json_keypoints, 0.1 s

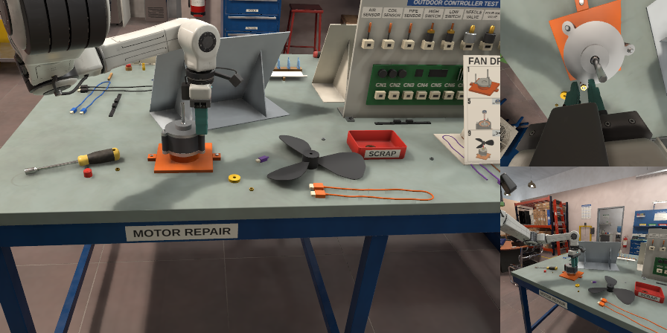R 794 -80 988, 0 -1 -100, 99 16 0, 19. Base. Camera -211 -298 1479, 86 8 -51, 11 -99 4
{"arm": {"points": [794.5, -78.9, 1107.6, 774.9, -82.9, 987.7, 813.4, -76.4, 987.5]}, "base": [0.0, 0.0, 0.000]}

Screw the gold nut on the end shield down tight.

{"arm": {"points": [794.7, -78.8, 1108.5, 784.5, -81.2, 988.6, 804.3, -77.9, 988.5]}, "base": [-0.1, 0.0, 0.000]}
